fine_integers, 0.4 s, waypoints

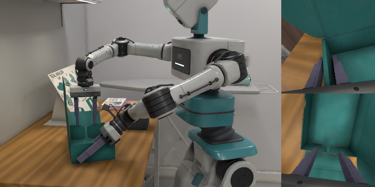R 512 -184 82, 1 0 -100, 100 2 1, 64. L 556 72 22, 80 7 -60, 1 -99 -12, 25. Base. Camera 612 1242 519, -23 -95 -21, -97 24 0
51239,-18351,8249,21932,22429,94,6419,55586,7158,2157,-27157,714,-13526,2549,0,0,0

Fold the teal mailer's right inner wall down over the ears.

51819,-20927,14654,26180,18736,1761,4033,56080,7630,416,-26501,569,-14146,2555,4,-5,-3
